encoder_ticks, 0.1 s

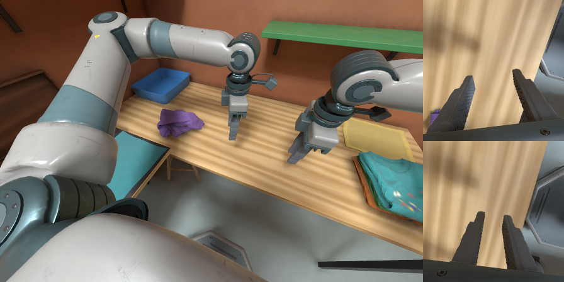R joints 103 30 -89 125 98 -90 0, 475 -87 147, 9 1 -100, -99 -9 -9, 28. L joints 106 35 -94 121 101 -88 19, 500 130 146, 4 1 -100, -91 -40 -4, 60. Torso joints 596. Base. Head 26 49. Camera 126 34 519, 59 29 -75, 43 -90 0
3220,2393,1039,3474,3168,1026,2050,28,3257,2450,975,3428,3201,1049,2266,60,596,0,0,2048,2341,2602

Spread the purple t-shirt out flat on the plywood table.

3220,2393,1039,3474,3167,1026,2050,28,3257,2493,967,3400,3208,1040,2297,60,597,0,0,2048,2340,2602
